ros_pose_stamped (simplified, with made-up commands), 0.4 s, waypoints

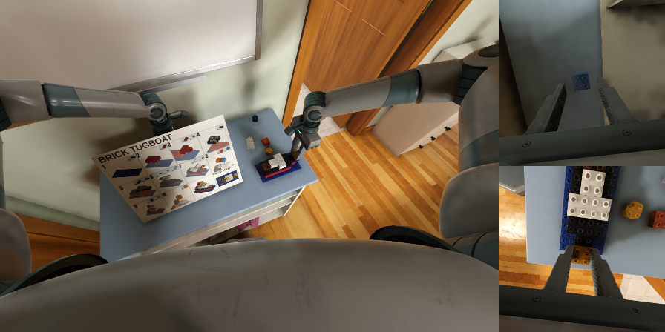R 525 -243 72, 0 0 -100, 96 28 0, 31. L 594 269 52, 0 1 -100, -92 -39 0, 56. Base. Head -5 61. Camera 122 -6 717, 49 -4 -87, -9 -100 0
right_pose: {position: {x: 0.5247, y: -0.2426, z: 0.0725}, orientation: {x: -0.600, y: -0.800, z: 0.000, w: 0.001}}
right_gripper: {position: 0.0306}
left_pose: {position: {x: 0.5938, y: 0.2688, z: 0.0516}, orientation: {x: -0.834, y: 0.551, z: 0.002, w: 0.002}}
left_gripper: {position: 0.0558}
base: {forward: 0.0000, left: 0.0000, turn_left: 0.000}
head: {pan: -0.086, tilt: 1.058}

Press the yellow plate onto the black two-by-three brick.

right_pose: {position: {x: 0.5248, y: -0.2422, z: 0.0661}, orientation: {x: -0.597, y: -0.803, z: 0.000, w: 0.002}}
right_gripper: {position: 0.0207}
left_pose: {position: {x: 0.5938, y: 0.2688, z: 0.0517}, orientation: {x: -0.834, y: 0.551, z: 0.002, w: 0.001}}
